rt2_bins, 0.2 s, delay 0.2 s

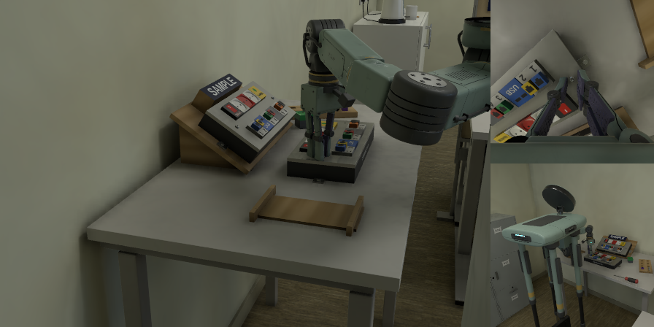R 560 -2 62, 0 0 -100, 70 71 0, 17. Base. Camera 495 1166 464, 18 -92 -35, -98 -19 -1

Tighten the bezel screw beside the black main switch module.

0 129 130 129 128 128 209 217 128 128 128
